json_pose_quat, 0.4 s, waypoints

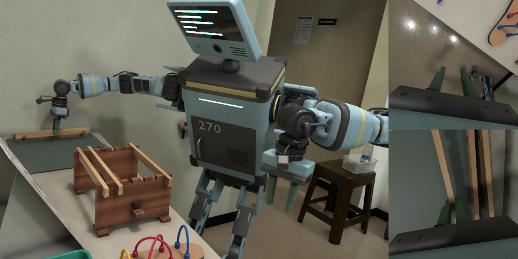R 206 -789 59, 13 -6 -99, -45 -89 0, 11. L 483 314 182, 0 -1 -100, -20 -98 1, 39. Base. Camera 1231 426 546, -87 -42 -27, -46 88 10
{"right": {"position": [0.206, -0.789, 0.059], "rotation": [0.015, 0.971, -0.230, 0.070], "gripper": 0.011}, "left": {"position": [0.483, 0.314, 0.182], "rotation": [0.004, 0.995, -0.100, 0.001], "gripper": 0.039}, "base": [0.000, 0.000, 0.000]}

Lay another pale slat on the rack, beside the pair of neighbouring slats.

{"right": {"position": [0.285, -0.656, 0.114], "rotation": [0.004, 0.996, -0.054, 0.072], "gripper": 0.000}, "left": {"position": [0.483, 0.314, 0.181]}}
